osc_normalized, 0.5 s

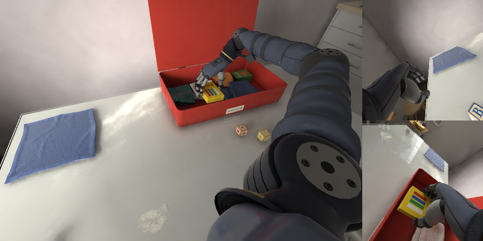R 447 -573 115, 0 0 -100, 44 90 0, 70, tips 15 5 125, 21 89 125, 4 90 125, -13 90 122, -28 86 109. L 472 251 134, 41 -26 -87, -87 18 -46, 30, tips 15 -25 124, 21 -69 125, 4 -70 125, -13 -69 122, -28 -72 109. Base. Head -45 46. Camera 107 -57 556, 49 -49 -72, -71 -71 0

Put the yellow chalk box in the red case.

[-0.019, 0.005, -0.276, 0.000, 0.000, 0.000, -0.15, 0.000, 0.000, 0.000, 0.000, 0.000, 0.000, 0.000, 0.000, 0.000, 0.000, 0.000, 0.000, 0.000, 0.000, 0.000, 0.000, 0.000, 0.000, 0.000, 0.000, 0.000, 0.37, 0.000, 0.000, 0.000, 0.000, 0.000, 0.000, 0.000, 0.000, 0.000, 0.000, 0.000, 0.000, 0.000, 0.000, 0.000, 0.000, 0.000, 0.000, 0.000, 0.000]
